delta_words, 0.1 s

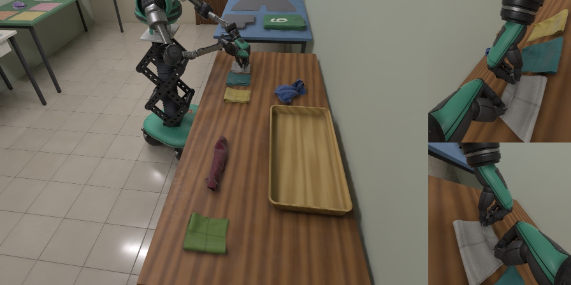R 152 862 1724, 13 99 8, 85 -15 50, 0, tips 12 40 124, 17 52 126, 3 53 126, -13 47 122, -27 49 109. L 163 862 1802, 9 99 -11, -69 14 71, 0, tips 11 -40 125, 17 -50 125, 3 -52 126, -12 -45 120, -28 -49 110. Base. Camera 1680, -2 66 75, 100 3 0

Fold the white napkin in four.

R left 5 up 14 near 2 tipaway 0t506525489i503483493m501492496r500500500l500500500 L left 4 up 15 away 2 tipaway 0t507473489i502514495m501509495l500500500 B500500500
